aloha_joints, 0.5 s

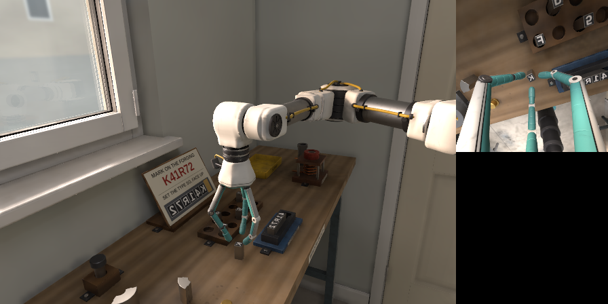R joints 98 35 -89 118 93 -91 -136, 523 -60 62, 0 0 -100, -77 -63 0, 34, tips 0 -24 199, 20 12 199, -21 12 199. Torso joints 292. Base. Camera 211 502 499, 48 -81 -32, -87 -50 -4
[1.703, 0.616, -1.555, 2.061, 1.626, -1.589, -2.382, 0.20, 0.000, -0.024, 0.199, 0.020, 0.012, 0.199, -0.021, 0.012, 0.199, 0.292, 0.000, 0.000, 0.000]

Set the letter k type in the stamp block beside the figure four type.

[1.688, 0.617, -1.565, 2.062, 1.606, -1.579, -2.382, 0.20, 0.000, -0.023, 0.199, 0.020, 0.011, 0.199, -0.021, 0.011, 0.199, 0.292, 0.000, 0.000, 0.000]
